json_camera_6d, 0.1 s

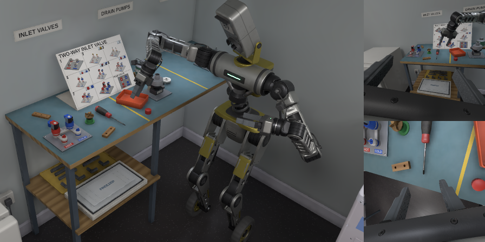R -227 -128 1919, -46 83 32, 26 -22 94, 54. L 241 -11 1557, -92 -23 33, 37 -18 91, 110. Base. Camera 1154, 8 -82 -57
{"right": {"position": [-0.227, -0.128, 1.919], "rotation": [-0.849, -0.515, 0.113, 0.257, -0.217, 0.942], "gripper": 0.054}, "left": {"position": [0.241, -0.011, 1.557], "rotation": [0.155, -0.955, -0.252, 0.371, -0.180, 0.911], "gripper": 0.110}, "base": [0.000, 0.000, 0.000]}

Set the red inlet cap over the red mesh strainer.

{"right": {"position": [-0.227, -0.128, 1.919], "rotation": [-0.850, -0.515, 0.113, 0.257, -0.217, 0.942], "gripper": 0.054}, "left": {"position": [0.241, -0.011, 1.556], "rotation": [0.155, -0.955, -0.252, 0.372, -0.181, 0.911], "gripper": 0.110}, "base": [-0.050, 0.000, 0.000]}
